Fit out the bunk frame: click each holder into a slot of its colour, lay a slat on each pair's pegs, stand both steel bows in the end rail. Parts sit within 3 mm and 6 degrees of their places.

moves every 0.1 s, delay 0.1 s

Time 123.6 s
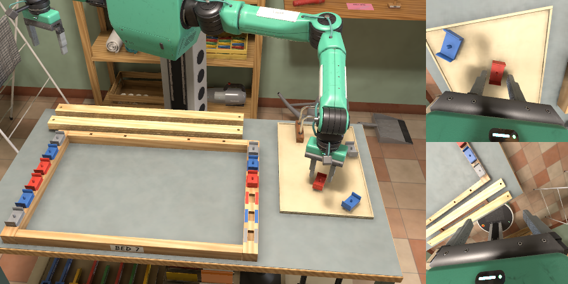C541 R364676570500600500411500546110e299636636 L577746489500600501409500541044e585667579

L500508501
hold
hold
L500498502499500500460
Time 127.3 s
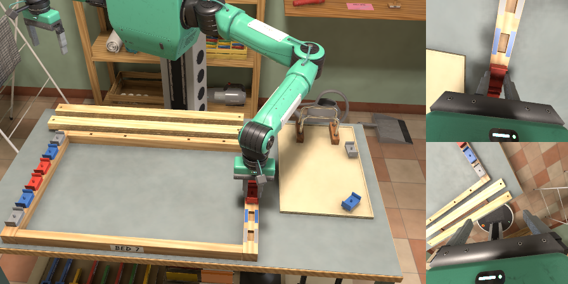C541 R364676570500600500411500546110e299636636 L523743471501600499400501508029e568678553

L499519501
L500518501
L500514501
L500505501
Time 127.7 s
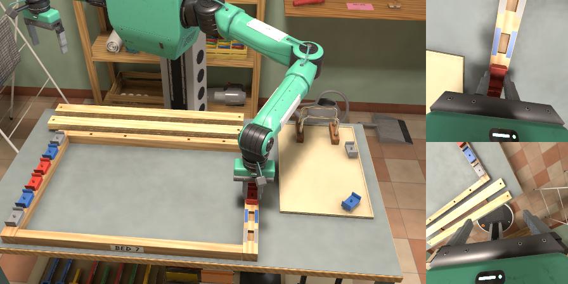C541 R364676571500600499411500546110e299636636 L523745471501600498400501508029e567679552

L500498501
L500497501
hold
hold
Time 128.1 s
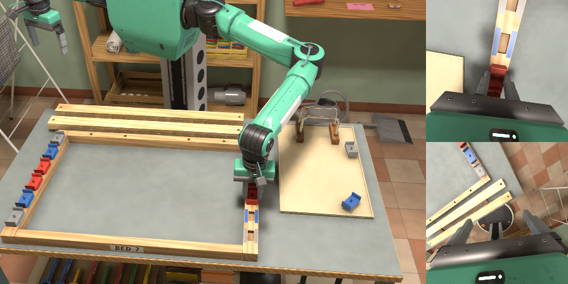C541 R364676570500600500411500546110e299636636 L523745471501600499400501508029e568679553

hold
L499497502500500500513
hold
hold
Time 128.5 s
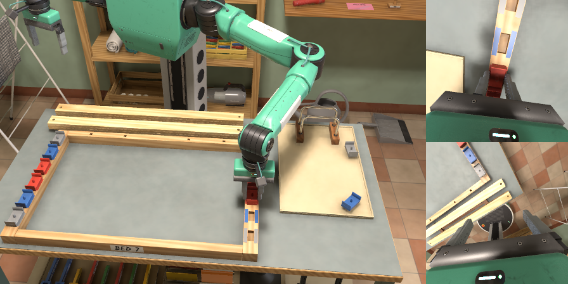C541 R364676570500600500411500546110e299636636 L523745471500600499400500508042e568679553

L500498501
L500497501
L500488501
L503478501500501500500
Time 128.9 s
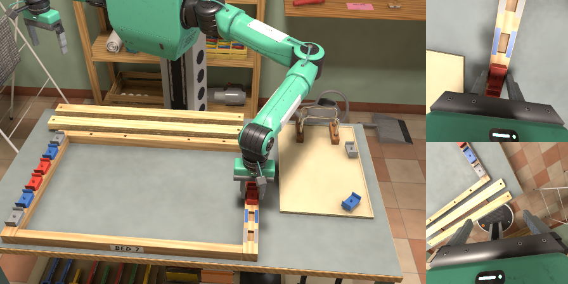C541 R364676570500600500411500546110e299636636 L523743471500600499400500508042e568678553

L517474501500505500500
L532477501500509500500
L545486500501512500500
L550494500501514500500
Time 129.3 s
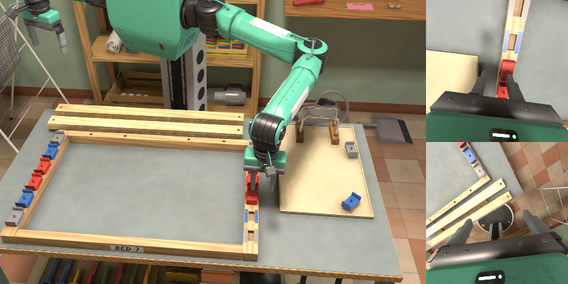C541 R364676570500600500411500546110e299636636 L533735470500600499401500517042e570676555

L552499499500515500500
L552499499499515499503
L553498500500515499500
L552498500500516500500
